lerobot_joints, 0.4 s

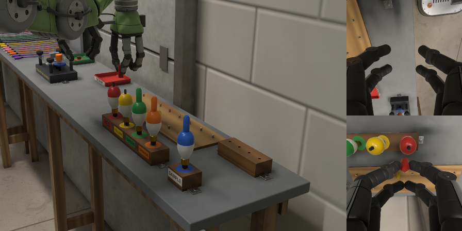R joints -36 4 59 47 125 142 71, 469 86 168, 0 0 -100, 0 100 0, 10, tips 18 -12 147, 18 14 147, -18 7 144, -18 -8 145. L joints 7 -43 84 73 117 152 102, 396 237 177, 0 0 -100, -99 13 0, 42, tips 19 29 147, 18 -29 147, -18 -29 146, -18 29 147. Torso joints 844. Base. Camera -74 -1001 500, 50 79 -36, 85 -53 2
{"right_j1.pos": -36.1, "right_j2.pos": 4.4, "right_j3.pos": 58.5, "right_j4.pos": 47.0, "right_j5.pos": 124.8, "right_j6.pos": 141.7, "right_j7.pos": 71.0, "right_grip.pos": 8, "right_thumb_x.pos": 18.3, "right_thumb_y.pos": -11.7, "right_thumb_z.pos": 147.1, "right_index_x.pos": 18.4, "right_index_y.pos": 14.2, "right_index_z.pos": 146.7, "right_middle_x.pos": -18.4, "right_middle_y.pos": 7.2, "right_middle_z.pos": 144.3, "right_ring_x.pos": -18.4, "right_ring_y.pos": -7.8, "right_ring_z.pos": 144.5, "left_j1.pos": 7.1, "left_j2.pos": -43.1, "left_j3.pos": 84.0, "left_j4.pos": 73.5, "left_j5.pos": 116.7, "left_j6.pos": 151.8, "left_j7.pos": 102.0, "left_grip.pos": 33, "left_thumb_x.pos": 18.6, "left_thumb_y.pos": 28.8, "left_thumb_z.pos": 146.6, "left_index_x.pos": 18.4, "left_index_y.pos": -29.0, "left_index_z.pos": 146.8, "left_middle_x.pos": -18.4, "left_middle_y.pos": -28.7, "left_middle_z.pos": 146.4, "left_ring_x.pos": -18.4, "left_ring_y.pos": 28.7, "left_ring_z.pos": 146.6, "t1.pos": 844.0, "forward.pos": 0.0, "left.pos": 0.0, "turn_left.pos": 0.0}

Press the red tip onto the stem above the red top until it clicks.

{"right_j1.pos": -37.4, "right_j2.pos": 4.5, "right_j3.pos": 59.2, "right_j4.pos": 46.8, "right_j5.pos": 124.0, "right_j6.pos": 142.8, "right_j7.pos": 71.3, "right_grip.pos": 0, "right_thumb_x.pos": 18.3, "right_thumb_y.pos": -7.1, "right_thumb_z.pos": 145.3, "right_index_x.pos": 18.4, "right_index_y.pos": 6.6, "right_index_z.pos": 144.0, "right_middle_x.pos": -18.4, "right_middle_y.pos": 5.8, "right_middle_z.pos": 144.5, "right_ring_x.pos": -18.4, "right_ring_y.pos": -7.1, "right_ring_z.pos": 144.3, "left_j1.pos": 7.4, "left_j2.pos": -43.3, "left_j3.pos": 84.1, "left_j4.pos": 73.6, "left_j5.pos": 116.7, "left_j6.pos": 151.7, "left_j7.pos": 101.7, "left_grip.pos": 33, "left_thumb_x.pos": 18.6, "left_thumb_y.pos": 29.6, "left_thumb_z.pos": 146.5, "left_index_x.pos": 18.4, "left_index_y.pos": -29.1, "left_index_z.pos": 146.8, "left_middle_x.pos": -18.4, "left_middle_y.pos": -28.2, "left_middle_z.pos": 146.3, "left_ring_x.pos": -18.4, "left_ring_y.pos": 28.6, "left_ring_z.pos": 146.7, "t1.pos": 844.0, "forward.pos": 0.0, "left.pos": -0.1, "turn_left.pos": 0.0}
